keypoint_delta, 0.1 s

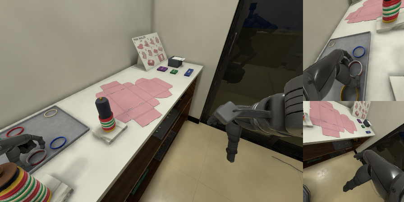R 193 288 216, 0 100 0, 0 0 100, 96, tips 15 -12 123, 21 106 124, 4 106 125, -13 107 122, -28 104 102. L -436 444 247, 17 99 0, 2 0 -100, 37, tips 17 -13 117, 14 -84 120, 6 -44 65, -10 -42 57, -22 -41 51. Base. Camera 1266, 0 60 80, 100 0 0

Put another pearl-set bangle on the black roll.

R500500501 L500502500502500469500500531t498523507i501480504m500500506r500502506l500501504 B500500500
